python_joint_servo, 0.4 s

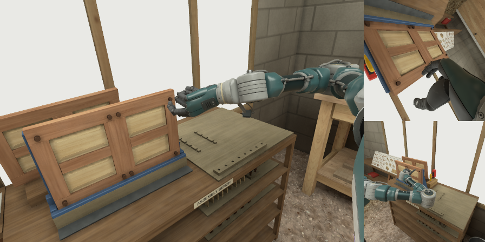R joints 59 77 -59 138 19 -49 -47, 541 -217 349, 94 -32 8, 31 81 -49, 60, tips 15 10 125, 23 84 125, 6 84 125, -9 41 66, -21 39 59. Torso joints 708. Base. Camera 174 297 567, 53 -73 -43, -83 -55 -8
arm.servo_j([1.031, 1.347, -1.030, 2.417, 0.336, -0.852, -0.818])
arm.gripper.move(0.060)
arm.move_thumb(0.015, 0.010, 0.125)
arm.move_index(0.023, 0.084, 0.125)
arm.move_middle(0.006, 0.084, 0.125)
arm.move_ring(-0.009, 0.041, 0.066)
arm.move_little(-0.021, 0.039, 0.059)
torso.move(0.708)
base.move(0.000, 0.000, 0.000)

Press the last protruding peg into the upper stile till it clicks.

finish()
